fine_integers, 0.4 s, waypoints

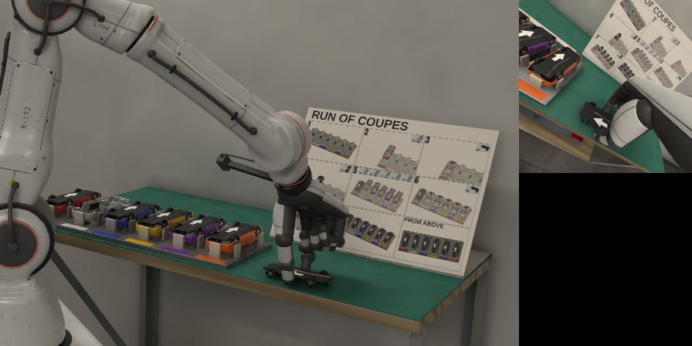R 559 -40 12, 1 1 -100, 88 48 1, 26, tips 21 34 176, 22 99 178, 9 62 102, -14 58 91, -30 56 82. Base. Camera -260 -1224 497, 51 83 -21, 86 -51 5
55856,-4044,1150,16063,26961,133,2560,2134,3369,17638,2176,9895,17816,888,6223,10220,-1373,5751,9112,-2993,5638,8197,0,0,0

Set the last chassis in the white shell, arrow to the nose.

55850,-3982,2364,16061,26955,143,992,2234,4969,17338,2276,8395,17516,895,6219,9548,-1365,5728,8490,-2977,5774,7701,5,3,0
